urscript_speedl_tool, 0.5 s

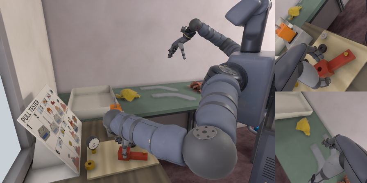R 260 139 1134, 0 100 0, -70 0 71, 96, tips 15 -12 123, 21 106 124, 4 106 125, -13 107 122, -28 104 102. L -52 456 586, 0 100 0, -12 0 -99, 53, tips 15 -12 125, 24 -82 126, 7 -78 125, -10 -40 66, -21 -39 59. Base. Camera 505, 0 32 95, 100 1 0

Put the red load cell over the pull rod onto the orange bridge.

speedl(in_tool([0.000, 0.000, 0.000, 0.00, 0.00, 0.00]), a=5) # right
rq_move(0) # right
set_thumb([0.000, 0.000, 0.000]) # right
set_index([0.000, 0.000, 0.000]) # right
set_middle([0.000, 0.000, 0.000]) # right
set_ring([0.000, 0.000, 0.000]) # right
set_little([0.000, 0.000, 0.000]) # right
speedl(in_tool([0.000, -0.001, 0.003, 0.00, 0.00, 0.00]), a=5) # left
rq_move(156) # left
set_thumb([0.000, -0.011, 0.000]) # left
set_index([0.000, 0.017, 0.000]) # left
set_middle([-0.001, 0.010, 0.000]) # left
set_ring([0.000, 0.000, 0.000]) # left
set_little([0.000, 0.000, 0.000]) # left
set_base([0.000, 0.000, 0.000])
